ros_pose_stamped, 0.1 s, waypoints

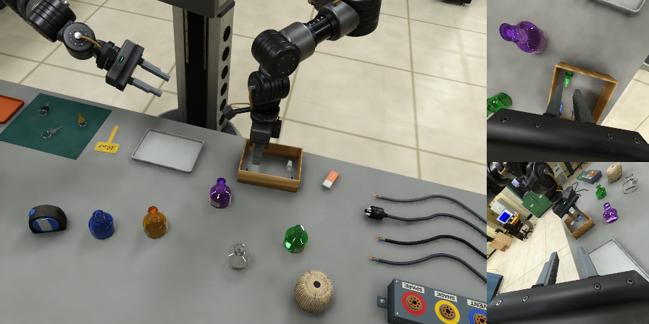R 480 219 992, -25 88 -41, 91 6 -42, 36. L 475 496 873, 13 4 -99, -95 -29 -14, 21. Camera 1121 701 1613, -62 -23 -75, -43 90 8
right_pose: {position: {x: 0.4803, y: 0.2189, z: 0.9920}, orientation: {x: -0.650, y: -0.532, z: -0.216, w: 0.498}}
right_gripper: {position: 0.0360}
left_pose: {position: {x: 0.4751, y: 0.4961, z: 0.8727}, orientation: {x: -0.803, y: 0.592, z: -0.040, w: 0.056}}
left_gripper: {position: 0.0211}

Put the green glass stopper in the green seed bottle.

left_pose: {position: {x: 0.4786, y: 0.4993, z: 0.8506}, orientation: {x: -0.805, y: 0.589, z: -0.042, w: 0.057}}
